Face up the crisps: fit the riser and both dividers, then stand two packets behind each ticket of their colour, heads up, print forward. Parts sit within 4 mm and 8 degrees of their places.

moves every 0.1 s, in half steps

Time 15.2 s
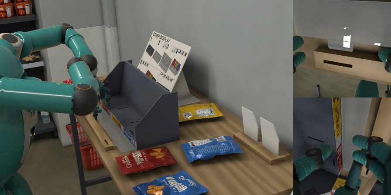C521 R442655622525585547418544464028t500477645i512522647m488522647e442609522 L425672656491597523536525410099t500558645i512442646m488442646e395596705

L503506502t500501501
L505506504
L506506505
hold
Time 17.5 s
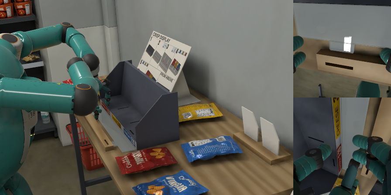C521 R442655622525585547418544464028t500477645i512522647m488522647e442609522 L426671657490597524535526410101t500560645i512442646m488442646e396595705

L508484503
L508482503t500498501
L510482503
L512482504
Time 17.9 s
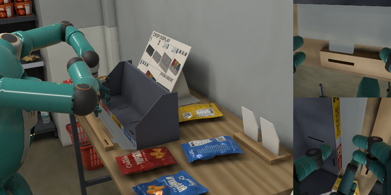C521 R442655622525585547418544464028t500477645i512522647m488522647e442609522 L427667657490597524534526410101t500560646i512442646m488442646e396593705

L512482507
L515484507
L517486508t500498500
L518486509
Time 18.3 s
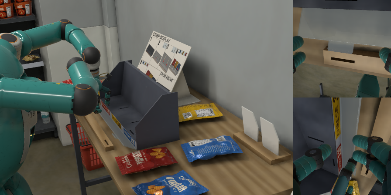C521 R441655622525585547418544464028t500477645i512522647m488522647e442609522 L428664658490597523534525409100t500559646i512442646m488442646e395591705

L520488511
L520490511
L520492511
L518496509
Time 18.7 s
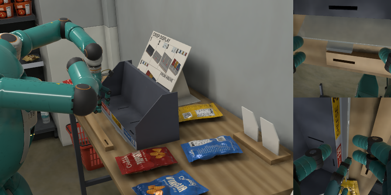C521 R441655622525585547418544464028t500477645i512522647m488522647e442609522 L431660659490597522534524409100t500559645i512442646m488442646e395590705

L512500507
hold
hold
R504518511501500498500t500504500i500495500m500495500
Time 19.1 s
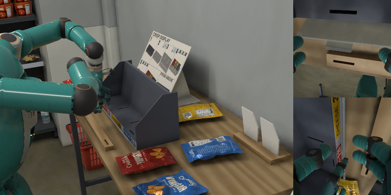C521 R441655622525585547418544464028t500477645i512522647m488522647e442609522 L432660659491597522535524409099t500558645i512442646m488442646e395590705

R506534518502500497500t500505500 Lt500500501
R508542519t500505500i500495500m500495500
R509540520501500498500t500504499i500497499m500497499 Lt500501500
R511536519501500498500t500512495i500490496m500490496
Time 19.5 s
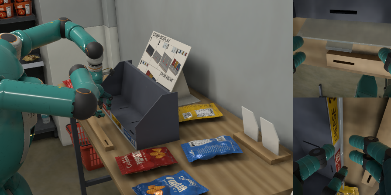C521 R443663626526584548419546464017t500482645i512517647m488517647e441614525 L432660659491597522535524409099t500558646i512442646m488442646e395590706

R512530517t500501500i500499500m500499500
R510528516
R509524515i500504502m500504502
R505514509
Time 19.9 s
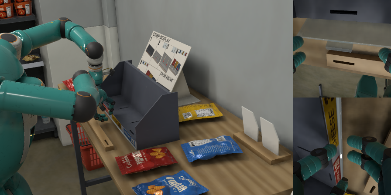C521 R445669630527584548419546465014t500484645i512515646m488515646e440617528 L432660659491597522535524409100t500559645i512442646m488442646e395590706

Lt500501500
R502502501
hold
Rt500503500i500496500m500496500
Rt500504500i500495500m500495500
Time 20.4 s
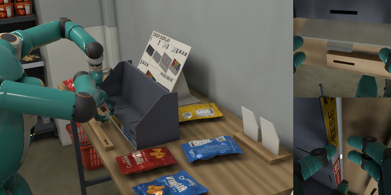C521 R445670630527584548419547465012t500485645i512514647m488514647e440617528 L432660659491597522535524409100t500559645i512442646m488442646e395590706

Rt500504500i500495500m500495500 Lt500502501
Rt500504500i500495500m500495500
Rt500504500i500495500m500495500
Rt500504500i500495500m500495500
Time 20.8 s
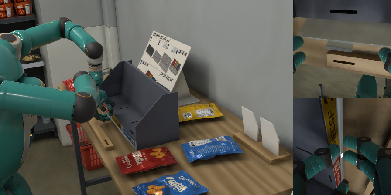C521 R445669630527583548419547465002t500489645i512508647m488508647e440617528 L432660659491597522535524409100t500559646i512442646m488442646e395590706

Rt500501500i500499500m500499500
Rt500508496i500494497m500494497
Rt500516491i500488493m500488493
Rt500522487i500483491m500483491
Rt500521489i500484492m500484492 Lt500502499
hold
Rt500520489
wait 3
L505504504
L500498503
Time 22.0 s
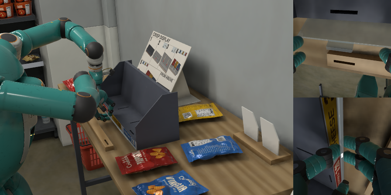C521 R445670630527584548419546465000t500491644i512506646m488506646e440617528 L432660659491597522535524409100t500559645i512442646m488442646e395590706

L496488502
L495474503
L492464507t500499500
L494464511
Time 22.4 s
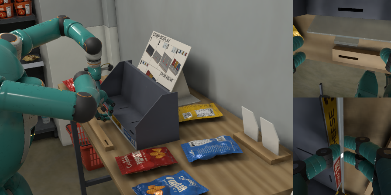C521 R445670630527584548419546465000t500491644i512506646m488506646e440617528 L431654660491597524536525410101t500560645i512442646m488442646e394587706

L495470509
L498482506
hold
hold
hold
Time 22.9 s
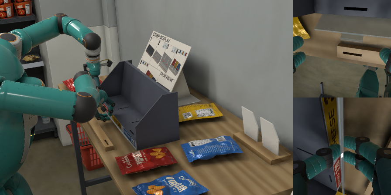C521 R445670630527584548419546465000t500491644i512506646m488506646e440617528 L430650661491597524536525410101t500560645i512442646m488442646e392585707

R497486498 L503482505t500491500i500509500m500509500
R492472497 L507458511t500488500i500512500m500513500
R487460494 L511436519t500489500i500512500m500513500
R482452494 L513422523502500501500t500493500i500512500m500513500
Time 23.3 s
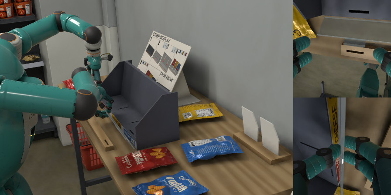C521 R443664629527583548419546465000t500491644i512507646m488506646e441615528 L431642664491597523536525410080t500549645i512452646m488453646e390581707

R481440492 L517404524500502500500t500496500i500512500m500513500e486456499
R479434491 L522396520494506498500t500496500i500512500m500512500
R479428491500498497500 L532408502473522489500t500493500i500512500m500512500
R482424491502496494500 L540430485452538483500t500492500i500512500m500512500
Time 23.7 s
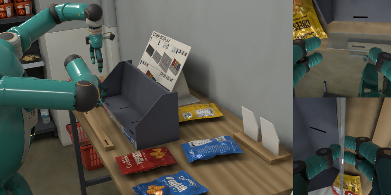C521 R439650627527583548419547464000t500491644i512507646m488506646e442607527 L437621666496599515530516406060t500544645i512466647m488467646e385573708

R494418495505488484500 L544444476444546481500t500488500i500512500m500511500
R504412498512480472500 L547446473441548478500t500488500i500505500m500505500
R514410498517472460500 L548448472441548478500t500488500i500505500m500504500
R520414498519466454500 L548450472439548477500t500495500i500501500m500501500
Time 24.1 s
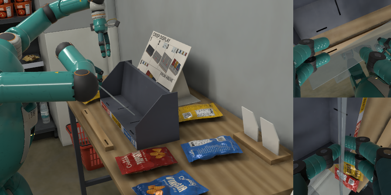C521 R440632627535572559436565459000t500491644i512507646m488506646e444597523 L447609660509595471495472404037t500530645i512476647m488476646e379574711

R523422500520462452500 L549450470439548477500t500496499i500507499m500506499
R524432501521462451500 L549452470440548476500t500497500i500501500m500501500
R526440500523464449500 L549452470442548477500t500496500e547534486
R524448499521464451500i500483491 L548454472443546478500t500496501
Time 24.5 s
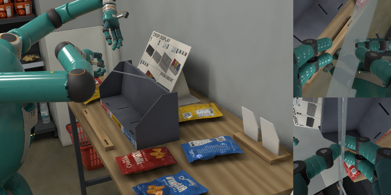C521 R445616627539547579476588459000t500491644i512507646m488506646e444594510 L457598653507571430456439434030t500526645i512479646m488479646e385580710

R523452500521464451500 L544458474448542479500t500493498i500506498m500506498
R526456500521464451500 L539466477455536482500t500499500i500500501m500499500
R527460501521464451500 L529474482466528488500i500499500
R527464501523462449500 L521480486476520491500i500497501
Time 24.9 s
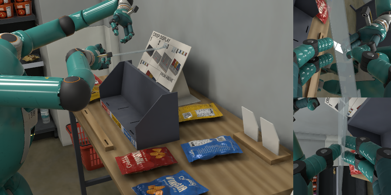C521 R450605628528521594521594473000t500491644i512507646m488506646e441596499 L465589648493544411434430471026t500522645i512480646m488480646e399588703

R526474503521464451500 L510490490487512494500
R523484503520466452500 L502498497
R522494502518468458500
R517502501515474466500
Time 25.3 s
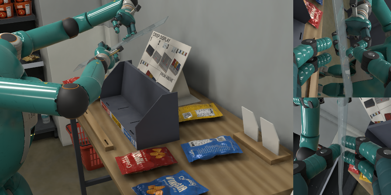C521 R455601628507501600556582496000t500491644i512507646m488506646e440600496 L466588647489539409431431479028t500523645i512478647m488478646e403589700

R514508501513480474500
R509508502511484480500
R504504501506492489500
hold
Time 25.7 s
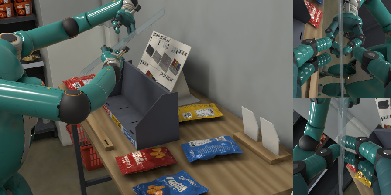C521 R457602629495493600568573508000t500491644i512507646m488506646e440605498 L467588647489539409431431478028t500523645i512478647m488478646e403589700

hold
R500500500500500500500
hold
L501502496t500496500i500504500m500503500
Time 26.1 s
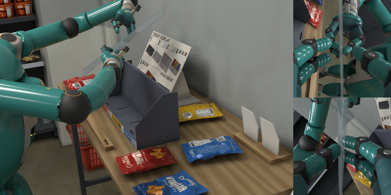C521 R457602629495493600568573509000t500491644i512507646m488506646e440605498 L467588647489539409431431478028t500523645i512478647m488478646e402589700

L501508480501496506500i500505500m500504500
L500514464503494510500t500496500i500505500
L498518460502496507500t500497500m500504500
L497518459500498503500t500495499i500504499
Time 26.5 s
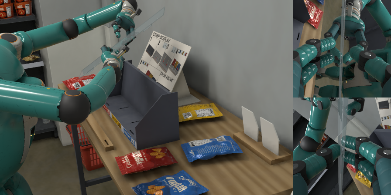C521 R457602629495493600568573509000t500491644i512507646m488506646e440605498 L467591640490540409435428476018t500518645i512483647m488482646e402590700

L494516462t500499500i500501500
L495514468t500493498i500506498m500505499
L498510480t500501501i500499501m500501501
hold
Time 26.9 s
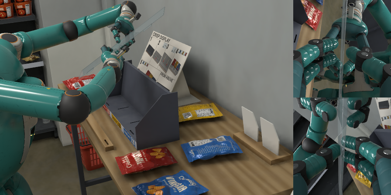C521 R457602629495493600568573509000t500491644i512507646m488506646e440605498 L466593634490540409435428476011t500514644i512487646m488486646e402593700

Li500497501m500498501
Lm500499500
Lt500496500i500505500m500505500
Lt500495500
Lt500495500i500506500m500506500
Lt500495500i500506500m500506500
